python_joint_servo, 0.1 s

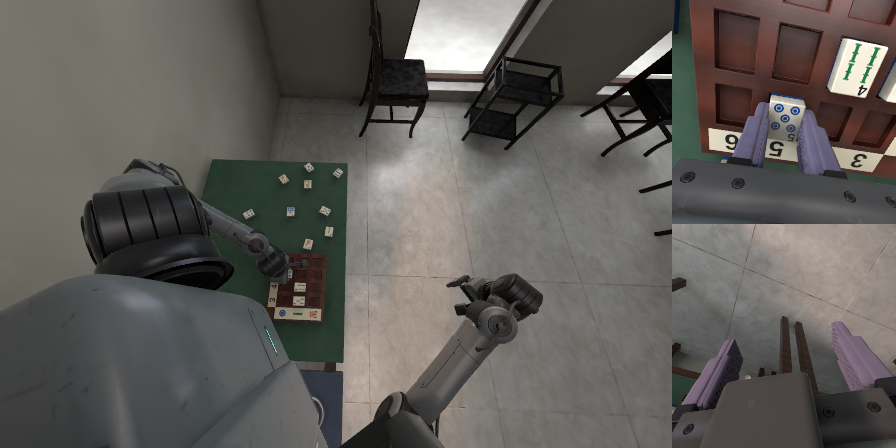R joints 21 -5 -14 84 1 -105 13, 535 -119 218, 0 0 -100, 0 -100 0, 94. L joints -31 55 -41 117 -20 -56 -132, 90 266 42, 0 0 -100, -54 -84 0, 31. Torso joints 620. Base. Head 59 69. Camera 189 48 928, 18 31 -93, 86 -51 0
right.servo_j([0.371, -0.089, -0.243, 1.460, 0.025, -1.841, 0.234])
right.gripper.move(0.094)
left.servo_j([-0.543, 0.961, -0.713, 2.048, -0.351, -0.975, -2.307])
left.gripper.move(0.031)
torso.move(0.620)
base.move(0.000, 0.000, 0.000)
head.move(1.035, 1.200)

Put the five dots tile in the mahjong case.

left.servo_j([-0.540, 0.957, -0.717, 2.041, -0.346, -0.972, -2.312])
left.gripper.move(0.046)
